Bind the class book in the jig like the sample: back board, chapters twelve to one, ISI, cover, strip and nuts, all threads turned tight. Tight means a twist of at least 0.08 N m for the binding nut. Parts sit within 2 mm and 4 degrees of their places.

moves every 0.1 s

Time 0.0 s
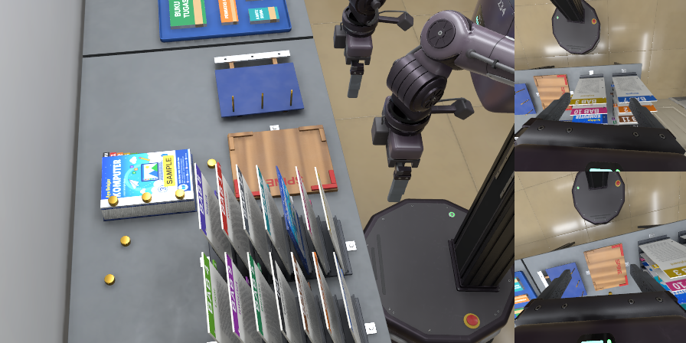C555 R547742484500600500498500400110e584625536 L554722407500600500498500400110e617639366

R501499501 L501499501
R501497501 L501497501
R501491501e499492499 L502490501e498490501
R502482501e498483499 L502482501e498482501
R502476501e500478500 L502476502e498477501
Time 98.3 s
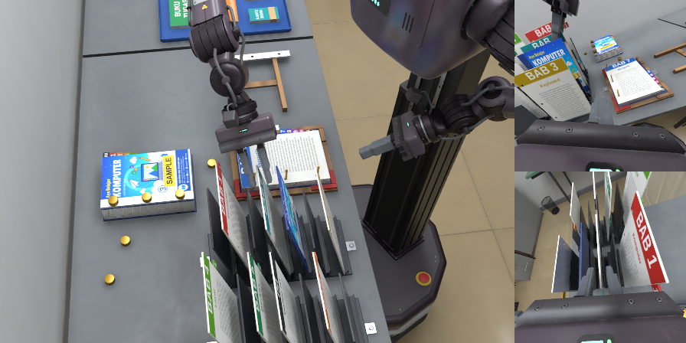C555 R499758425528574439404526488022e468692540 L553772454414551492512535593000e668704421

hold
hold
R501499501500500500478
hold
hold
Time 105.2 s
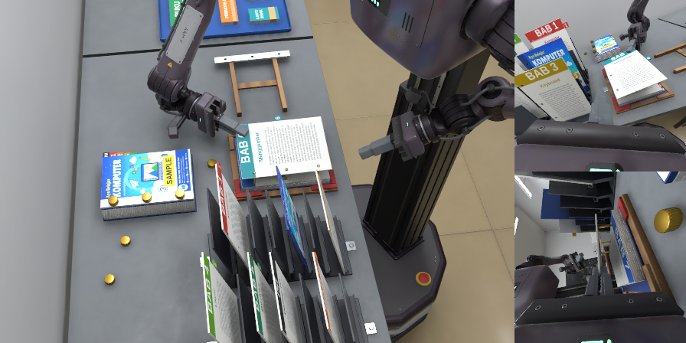C555 R491793484584507447500599513003e476712530 L553772454414551492512535593000e668704421

R501505499507500501500
R502506499508500501500
R501505499507500501500
R501504499505500501500
R501502499503500500500
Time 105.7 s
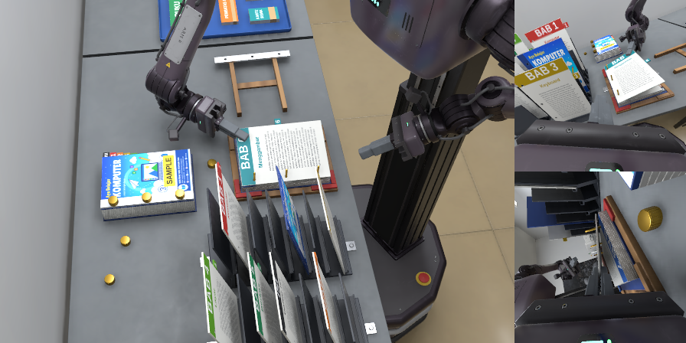C555 R491797483584516448498597525003e476712530 L553772454414551492512535593000e668704421

hold
R501499500500500500500
hold
R501499500500500500519
hold
hold
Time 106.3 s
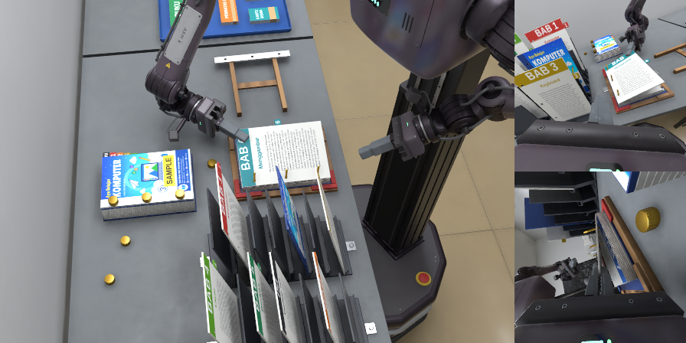C555 R491797483584516448498596526005e476712529 L553772454414551492512535593000e668704421

hold
hold
hold
R500499502
R494498505
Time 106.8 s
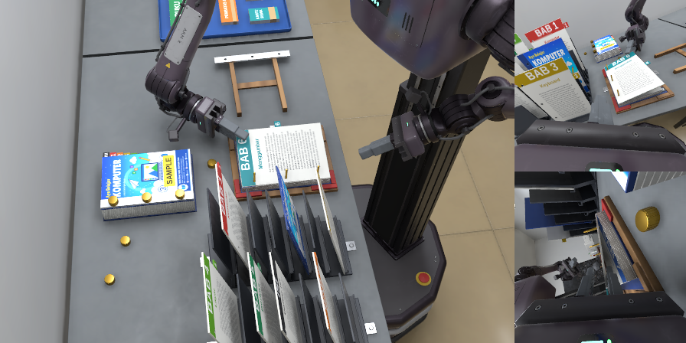C555 R491797484584516448498596526022e476712529 L553772454414551492512535593000e668704421

R485495510
R474491516500500501500
R466486520500500503500
R472473515498500509500
R486464505497500515500
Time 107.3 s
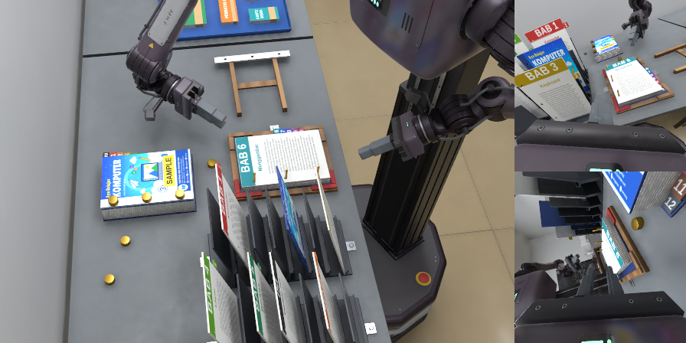C555 R477788491582523448489596525022e471704533 L553772454414551492512535593000e668704421

R498466492496498518500
R505473481495497518500
R507477475494497518500
R506478474494497518500
R505478474494497518500
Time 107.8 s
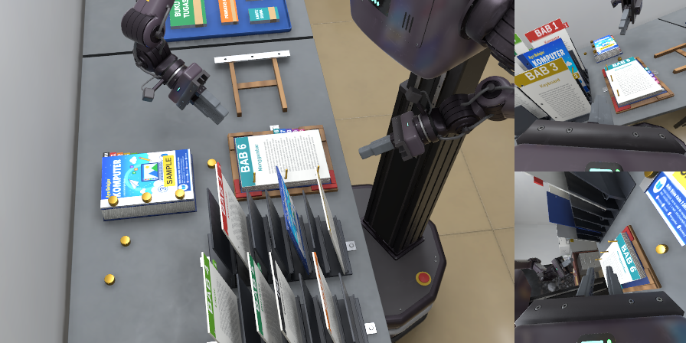C555 R478774480573545448455588514022e471689555 L553772454414551492512536593000e668704421

R506479474494497518500
R506479474494497518500
R506478475494497518500
R506479475494497517500
R506479474494498517500
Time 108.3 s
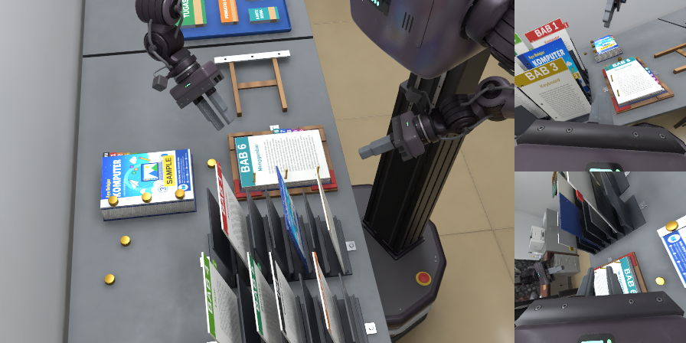C555 R481763466557562446427569502022e473684563 L553772454414551492512536593000e668704421

R505479474494498518500
R505478475494497518500
R505478474494497518500
R506478472494497518500
R507479464495497516500
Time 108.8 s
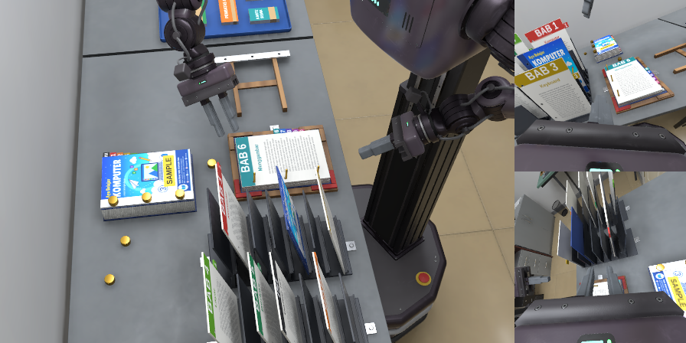C555 R483752452539571442410543492022e473681563 L553772454414551492512535593000e668704421

R508481455495498514500
R508487449496499511500
R508492446498499506500e485505452
R509496446499500503500e487503446
R509498446e492504446
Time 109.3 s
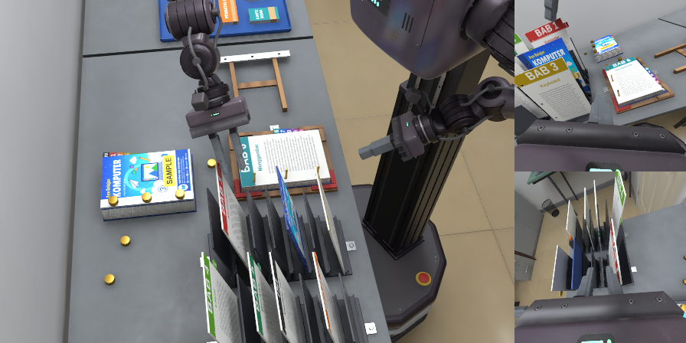C555 R487746421528574439404526488022e465683541 L553772454414551492512535593000e668704421

R509499446500500500500e496502445
R509500447e500500444
R508500447e504499446
R508499447e509500446
R508500447
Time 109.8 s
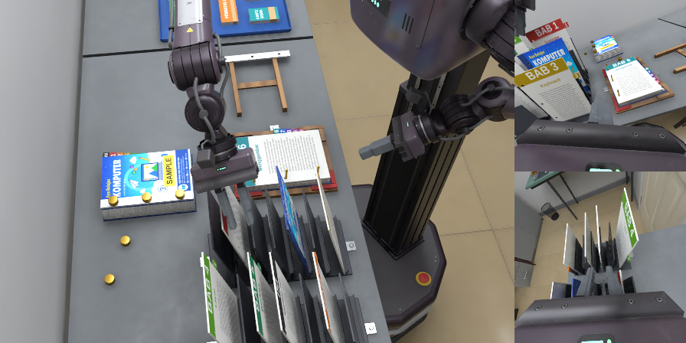C555 R491746394528574439404527488022e466683510 L553772454414551492512535593000e668704421

R508501449
R509511462
R509521476
R507523490
R505518499
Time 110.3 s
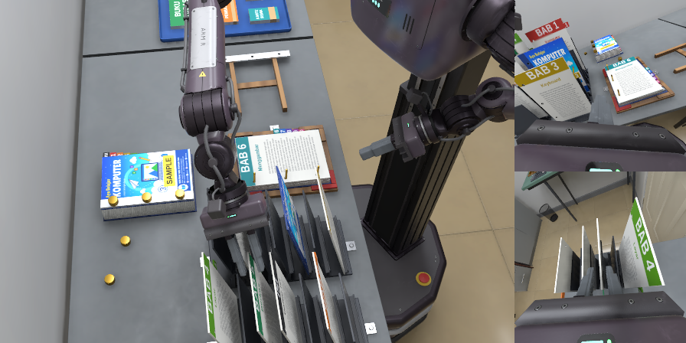C555 R495755375528574439404526488022e474686491 L553772453414551492512535593000e668704422

R502510503
hold
hold
hold
R501499502500500500478
hold
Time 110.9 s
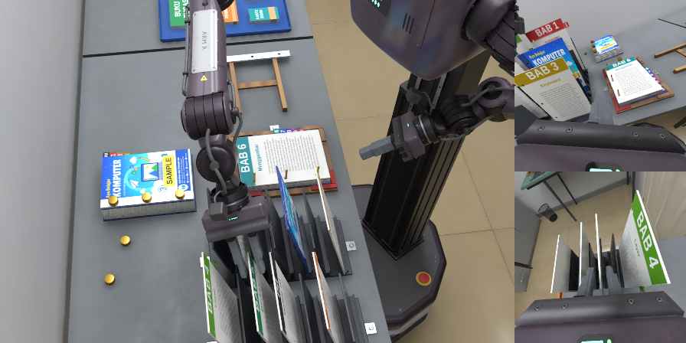C555 R496756375528574439404526488022e475688491 L553772453414551492512535593000e668704421

R500499502
hold
hold
hold
R500498501
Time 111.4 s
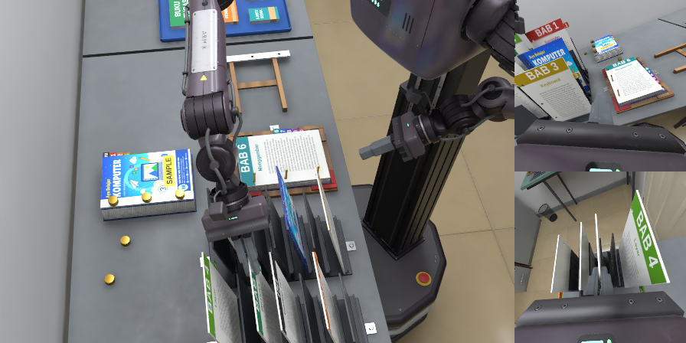C555 R496756375528574439404526488003e475688491 L553772454414551492512535593000e668704421

R499493501
R497486501
R496483501
R496484501
R498490502
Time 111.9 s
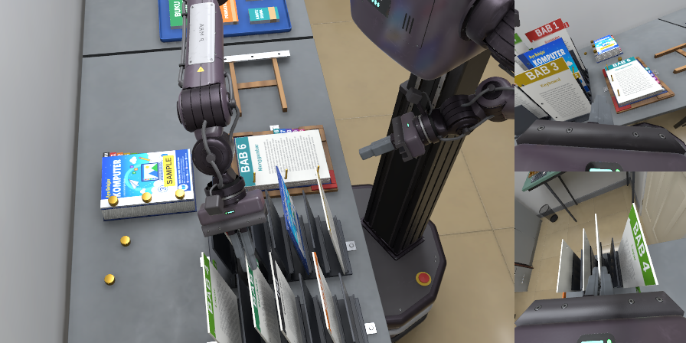C555 R494750375528574439404526488003e474684491 L553772454414551492512535593000e668704421

hold
hold
R500499501
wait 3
R500499502
hold
hold
R500498502
hold
R502495502
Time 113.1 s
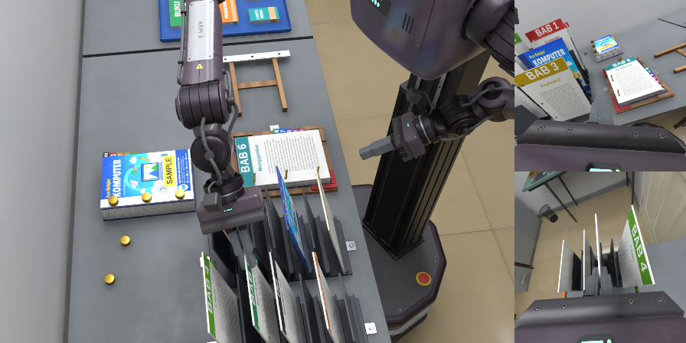C555 R494749375528574439404526488003e473684492 L553772454414551492512535593000e668704421

R506489504
R505483514
R500482531
R495486546
R493493553
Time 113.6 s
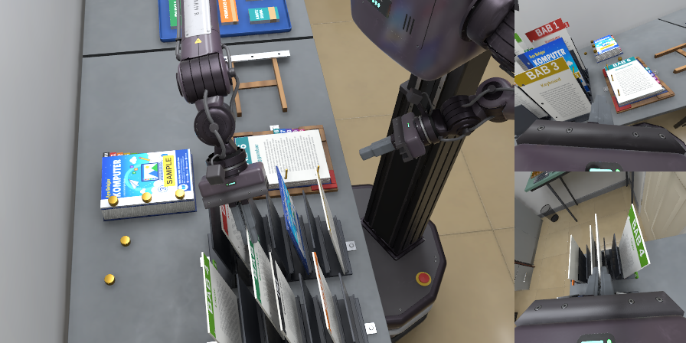C555 R494742387527574439404526488003e468682504 L553772453414551492512535593000e668704421

R493498555
R494500555
R494500554
R494500554
R494500554
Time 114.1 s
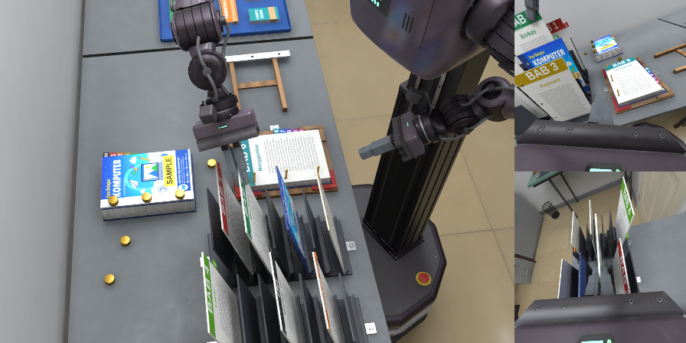C555 R490742416527574439404526488003e464682533 L553772454414551492512535593000e668704421

R494500554
R494500554
R494500554
R494500553
R494500553
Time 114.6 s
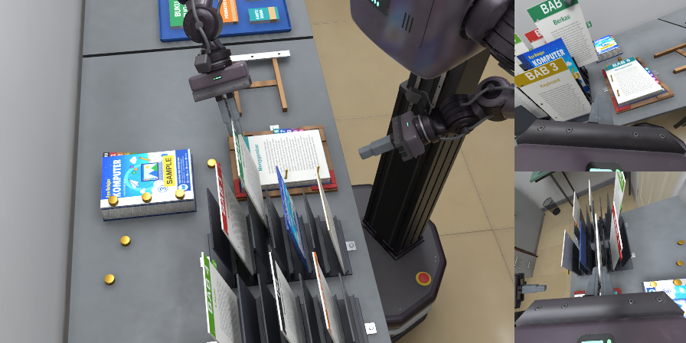C555 R487742446528574439404526488003e472678563 L553772454414551492512535593000e668704421

R494500553500500499500
R494501552500500497500
R495504542501500493500
R496509524503500487500
R497512511504501483500
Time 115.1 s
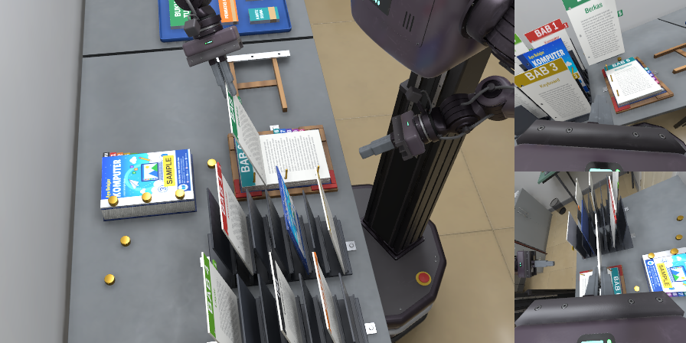C555 R484744470536571440408537489003e484673580 L553772454414551492512536593000e668704421

R497512505504501482500
R498511504504501482500
R499511505504501483500e489505486
R499511507504501483500e488505485
R499512507504501483500
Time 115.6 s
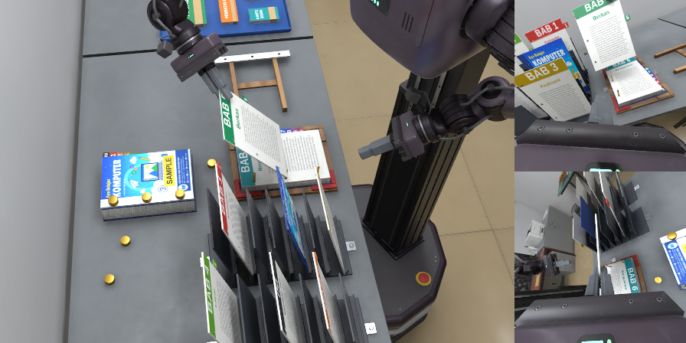C555 R482751473558559444426567494003e479677573 L553772454414551492512536593000e668704421

R501516506504501482500
R504519507504501482500
R506523508504501483500
R509527508504501483500
R512530509503501482500
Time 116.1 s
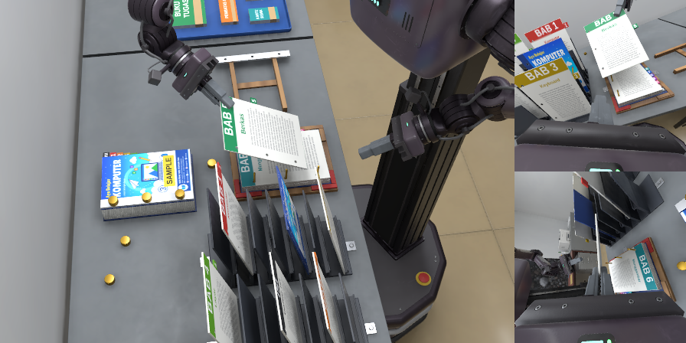C555 R483763478574540446453588501003e473685563 L553772454414551492512535593000e668704421

R512531509503501482500
R511531509504501483500
R511531509504501483500
R512531509504501482500
R511532508504501483500
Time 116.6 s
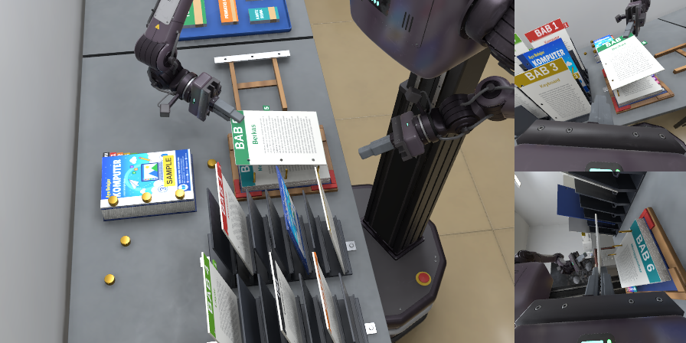C555 R489780483583516446486599508003e471699545 L553772454414551492512535593000e668704421

R508528506503501488500
R505522504501500493500
R503514502
hold
R501500500
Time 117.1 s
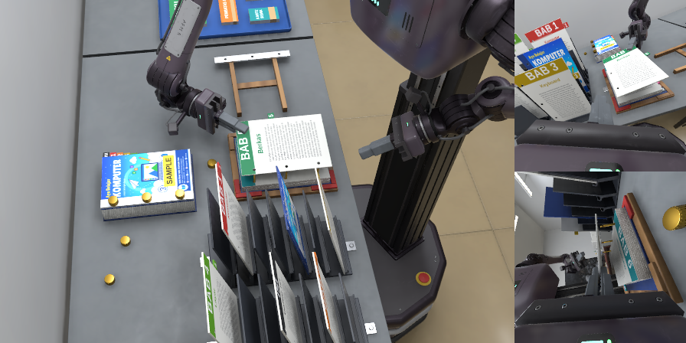C555 R491791484584507447499599510003e475709533 L553772454414551492512535593000e668704421

hold
hold
hold
R501499500
R501499499
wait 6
R502501499501500499500
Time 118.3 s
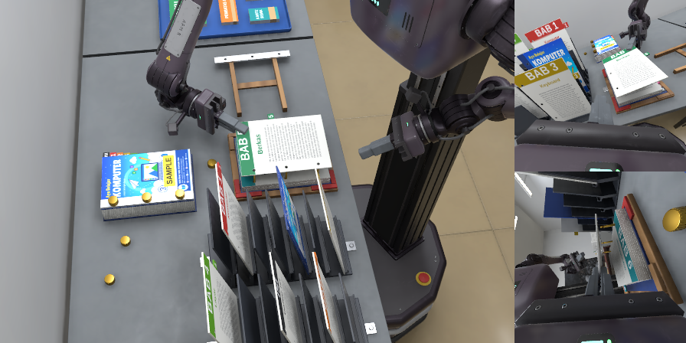C555 R491791484584507446499599510003e475709533 L553772454414551492512535593000e668704421

R502502499
R502503500
R502504500
R502504499502500500500
R501504499505500500500
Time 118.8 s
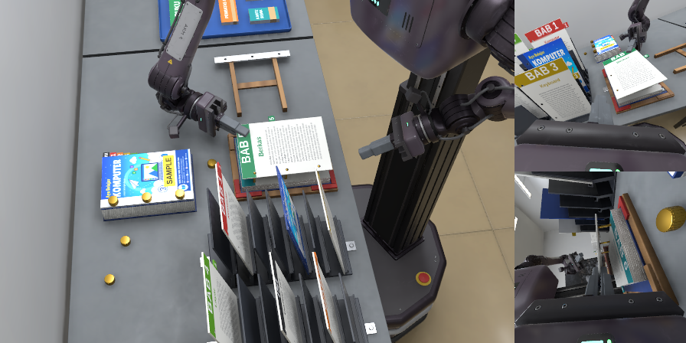C555 R492793484584507447499599512003e476711532 L553772454414551492512535593000e668704421

R501505499508500501500
R501505499509500502500
R501504499507500501500
R501503499505500500500
hold
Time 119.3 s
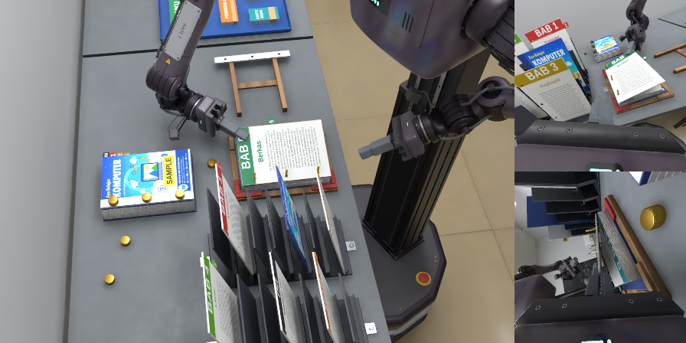C555 R492796483584516448498597526003e475710532 L553772454414551492512535593000e668704421

hold
hold
R501499500500500500519
hold
hold
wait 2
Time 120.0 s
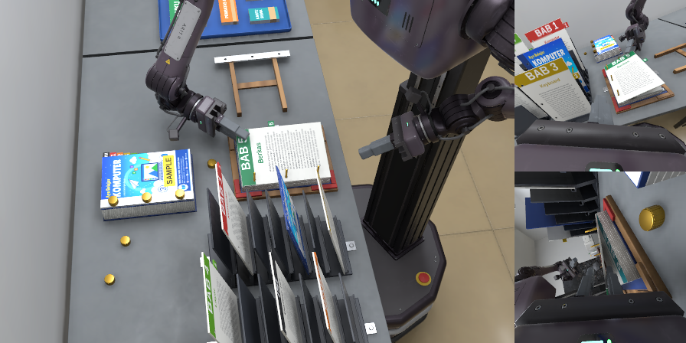C555 R492796483584516448498596526022e475710532 L553772454414551492512535593000e668704421

hold
R497498503
R490497507
R480494513500500501500
R469489520500500502500
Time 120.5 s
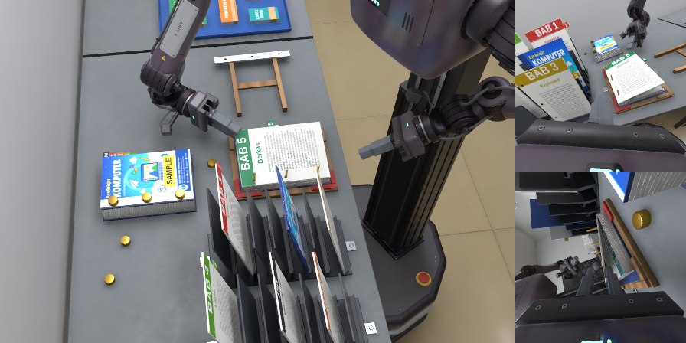C555 R485794487584517448497596527022e474709531 L553772454414551492512535593000e668704421

R467479518499500506500
R477467510498500512500
R488463498497499516500
R494468485495498518500
R496474476494497518500
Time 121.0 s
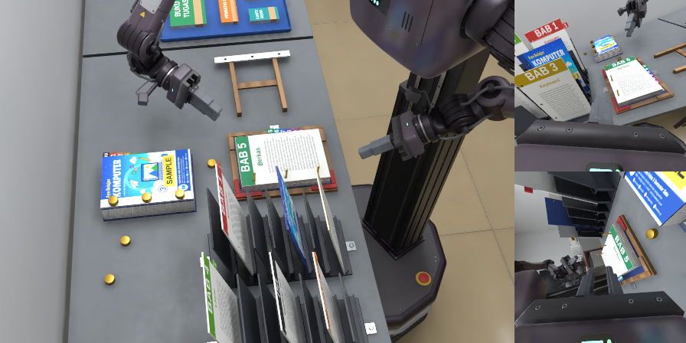C555 R475778487578535448471594520022e468691546 L553772454414551492512536593000e668704421

R496476473494497518500e502487523
R495476472494497518500
R495477473494497518500
R495477472494497518500
R495477473495497518500
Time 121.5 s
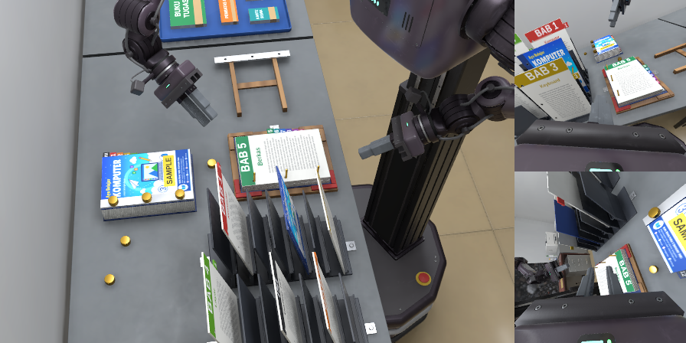C555 R472767473567553448443582509022e470684556 L553772454414551492512535593000e668704421

R495476473494497518500
R495476473494497517500
R495477473494498517500
R495477473494498518500
R494476472494497518500
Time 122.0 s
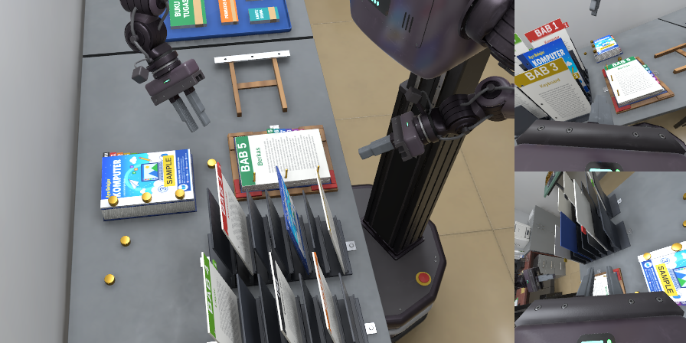C555 R468755458549567444418558498022e470679559 L553772454414551492512535593000e668704421

R494476472494497518500
R496476467494497517500
R498478458495497516500
R500482451496498513500
R503488447497499508500e488499460
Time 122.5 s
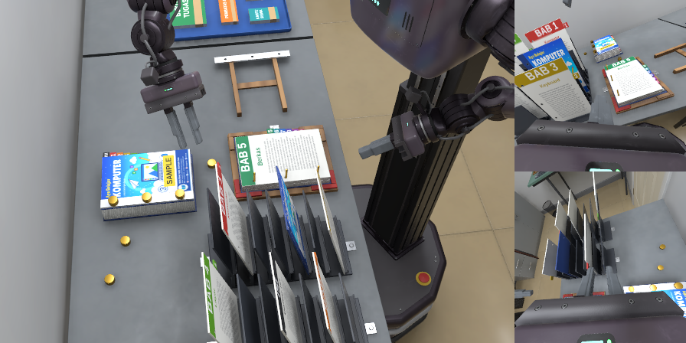C555 R465743437530574440405530489022e467676550 L553772454414551491512536593000e668704421

R506494446498500504500e489499454
R508498445
R509499446
R509499446
R509499447
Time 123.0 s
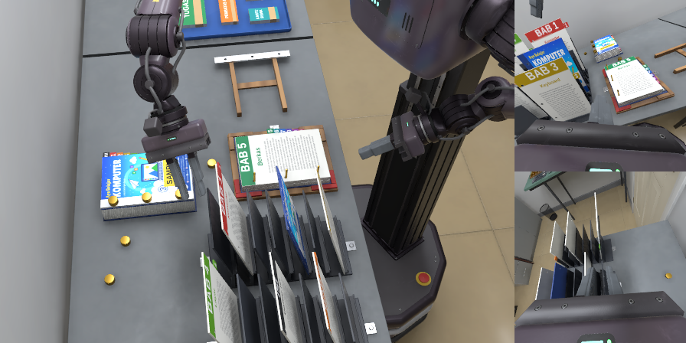C555 R469742404528574439404527488022e463677523 L553772454414551492512535593000e668704422

R509499447
R508499446
R508500447
R508506455
R509516468
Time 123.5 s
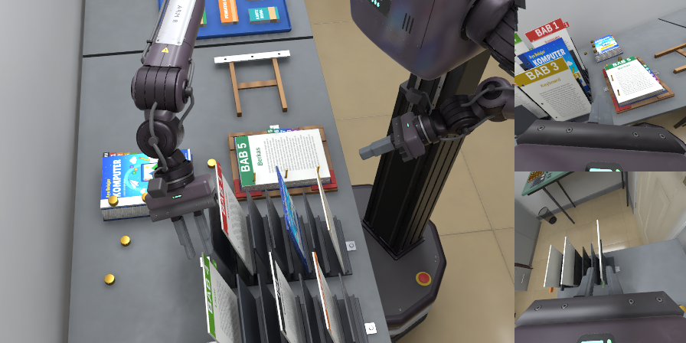C555 R473744375528574439404527488022e472677493 L553772453414551492512535593000e668704422

R509522483
R507520496
R503514502
hold
R500501502
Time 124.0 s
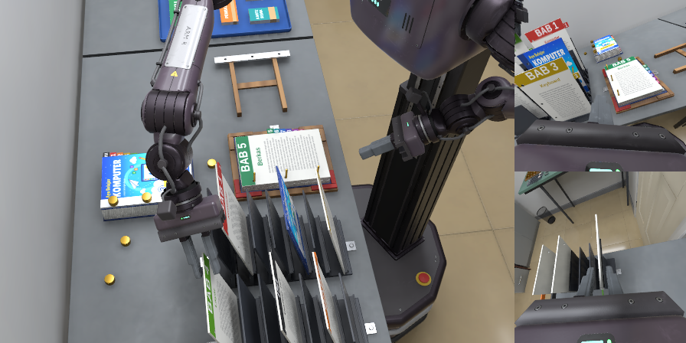C555 R476752373528574438404526488022e476682487 L553772454414551492512535593000e668704422

hold
hold
hold
hold
R500498504
hold
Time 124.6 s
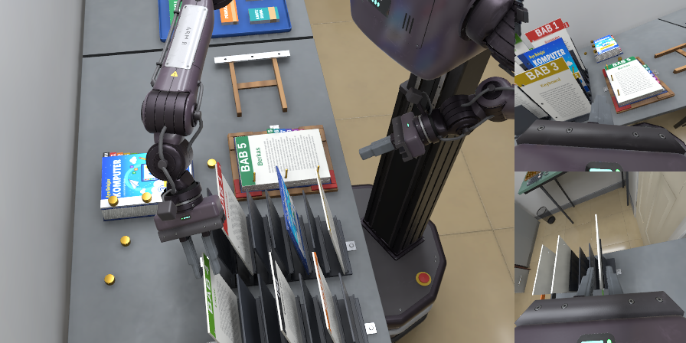C555 R476752373528574438404526488022e476682487 L553772454414551492512535593000e668704421

hold
hold
R500499501500500500478
hold
hold
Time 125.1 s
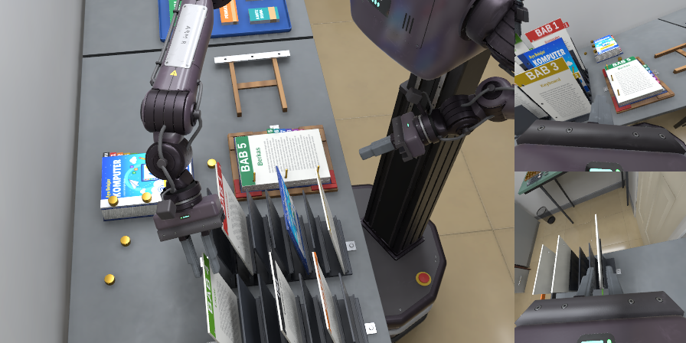C555 R476751373528574438404526489022e476682487 L553772454414551492512535593000e668704421

hold
hold
hold
hold
R499493502
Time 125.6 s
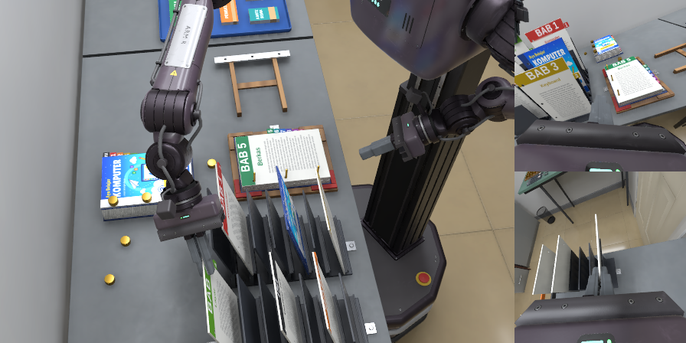C555 R475751373528574439404526489003e476682487 L553772454414551492512535593000e668704421

R497486501
R496483501
R497485501
R498490501
R500496502
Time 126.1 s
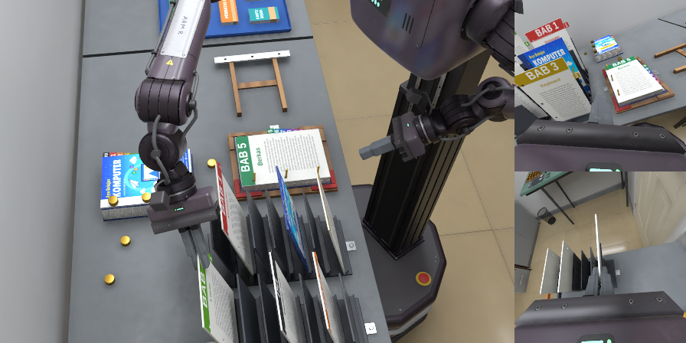C555 R474745373528574439404526489003e475678487 L553772454414551492512535593000e668704421

hold
hold
R504492503
R508485507
R504484523
R497488541
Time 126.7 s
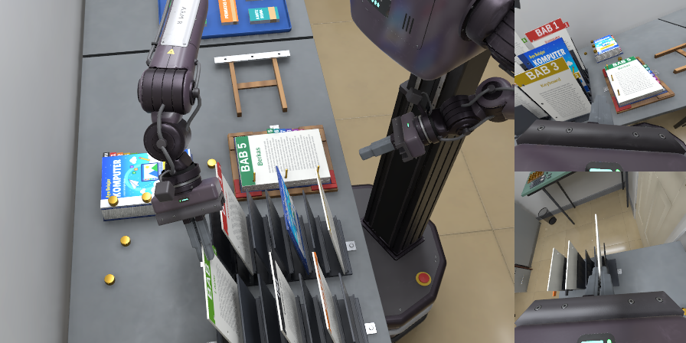C555 R476741377527574439404526489003e471676493 L553772453414550492512535593000e668704422

R493493552
R493497555
R494500555
R495500554
R495500554
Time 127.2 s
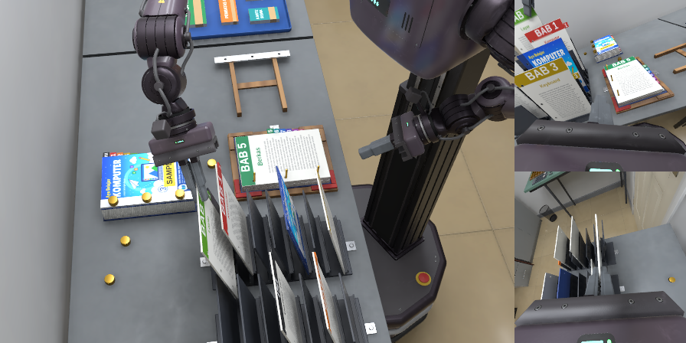C555 R472739406527574438404526489003e463677523 L553772454414551492512535593000e668704421

R494499554
R494500554
R494500554
R494500553
R494499553
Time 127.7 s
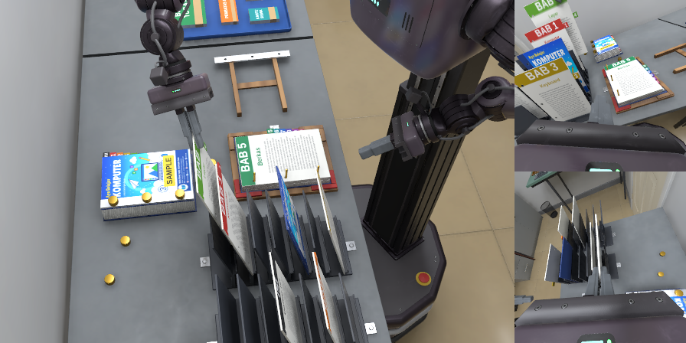C555 R468739435527574438404526489003e467676551 L553772454414551492512535593000e668704421

R494500553
R494500553
R495501553501499498500
R497503549501500495500
R501507533502500490500
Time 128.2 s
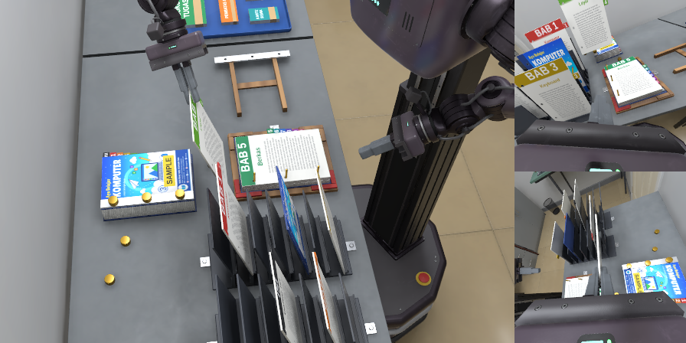C555 R465740464530573439405530489003e478673573 L553772454414551492512536593000e668704421

R505511516503500485500
R507513507504501482500e492503490
R507513505504501482500e492503488
R507512506504501482500e490503486
R508512508504501482500e492506486
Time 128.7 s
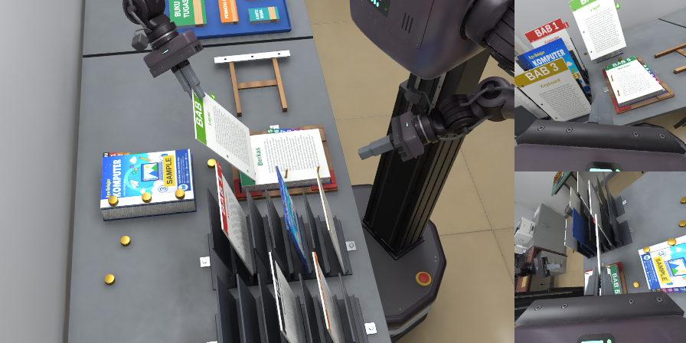C555 R468747470552563443420559493003e475675569 L553772454414551492512535593000e668704421

R509513508504501483500
R510515507504501483500
R512519507504501482500
R514523508504501482500
R517526509504501482500
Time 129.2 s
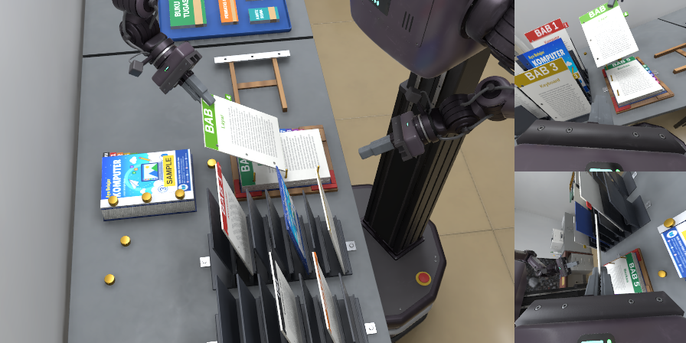C555 R473757475570546446445583499003e472681560 L553772454414551492512535593000e668704422

R520529510503501482500
R521532511503501483500
R521533511504501483500
R521533510504501482500
R521533510504500482500
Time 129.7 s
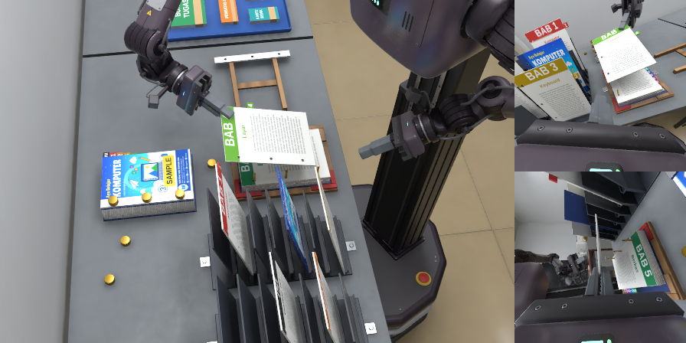C555 R484775481581523446477597506003e470694548 L553772454414551492512536593000e668704422

R520532510504500483500
R518531508503501485500
R512526505502501491500
R506519503501500496500
R502509501
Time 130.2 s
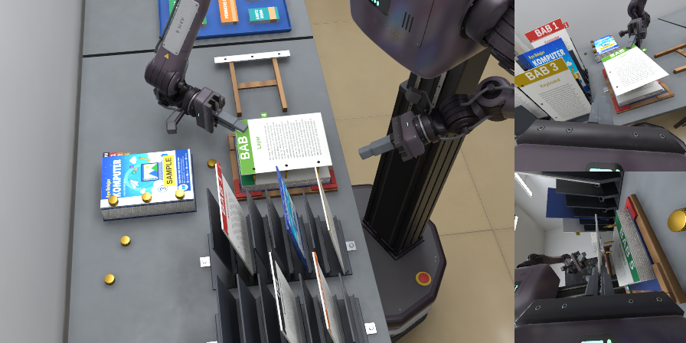C555 R491790484584507447499599511003e474708533 L553772454414551492512535593000e668704422

R502502500
hold
hold
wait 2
R501499499
hold
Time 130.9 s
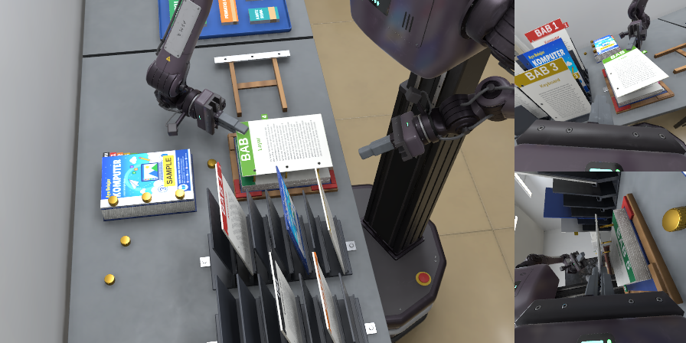C555 R491791484584507447499599511003e475709533 L553772454414551492512535593000e668704421

hold
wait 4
R502501500
R502502500500501500500
R501503500
R501504500
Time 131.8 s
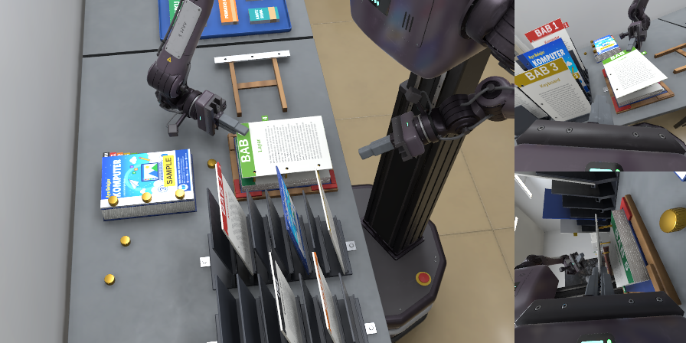C555 R491792484584507446499599511003e475710532 L553772454414551492512535593000e668704421

R501506500503500500500
R501507500506500500500
R501508499507500501500
R502507499506500501500
R502504499
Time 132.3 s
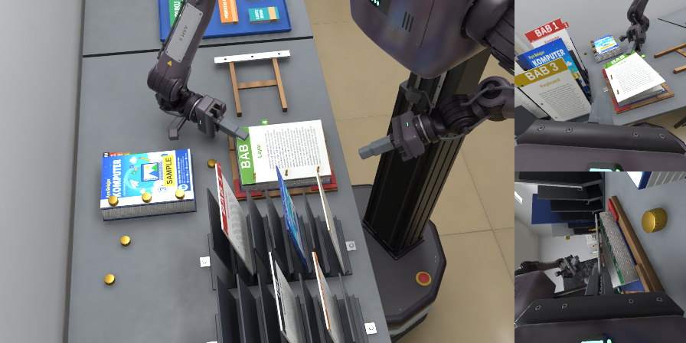C555 R491796483584512447498598519003e476711531 L553772454414551492512535593000e668704421

hold
R501499500
hold
R501499500500500500519
hold
hold
